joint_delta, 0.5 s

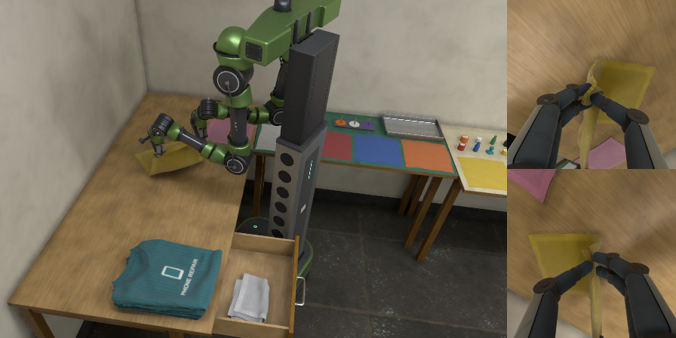R joints -55 2 108 -45 -93 -114, 394 63 935, 11 -4 -99, -93 34 -12, 0, tips 0 -6 142, 12 10 146, -12 12 146. L joints 16 -10 121 27 -71 145, 469 270 937, 12 -4 -99, 93 -34 13, 0, tips 0 6 142, 12 -7 145, -12 -5 144. Torso joints 698. Base. Camera -653 1281 2113, 39 -65 -65, -84 -55 5

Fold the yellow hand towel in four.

R574530449547544471499t500515492i500484493m500483492 L454577410463507531500t500486493i500514493m500511494 B500500500
